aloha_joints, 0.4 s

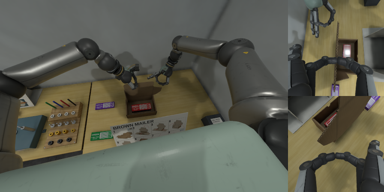R joints 87 36 -108 63 -72 38 74, 564 -228 950, -27 45 -85, 73 67 13, 0, tips 0 -10 129, 23 92 138, 0 4 131, -23 95 135. L joints 82 30 -82 105 -63 -1 157, 514 -52 1064, 8 -54 -84, -99 7 -14, 0, tips 0 10 128, 23 -91 138, 0 -3 128, -23 -91 138. Torso joints 824. Base. Head -12 58. Camera 122 -15 1537, 52 -11 -85, -21 -98 0
[1.434, 0.515, -1.431, 1.836, -1.095, -0.023, 2.740, 0.00, 0.000, 0.010, 0.128, 0.023, -0.091, 0.138, 0.000, -0.003, 0.128, -0.023, -0.091, 0.138, 1.516, 0.628, -1.882, 1.102, -1.262, 0.664, 1.289, 0.00, 0.000, -0.010, 0.129, 0.023, 0.092, 0.138, 0.000, 0.004, 0.131, -0.023, 0.095, 0.135, 0.824, 0.000, 0.000, 0.000, -0.207, 1.011]

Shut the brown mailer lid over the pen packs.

[1.367, 0.542, -1.456, 1.903, -1.059, -0.098, 2.737, 0.00, 0.000, 0.007, 0.127, 0.023, -0.091, 0.138, 0.000, 0.001, 0.127, -0.023, -0.091, 0.138, 1.517, 0.617, -1.889, 1.085, -1.264, 0.672, 1.283, 0.00, 0.000, -0.008, 0.128, 0.023, 0.095, 0.135, 0.000, 0.002, 0.129, -0.023, 0.091, 0.138, 0.824, 0.000, 0.000, 0.000, -0.207, 1.011]
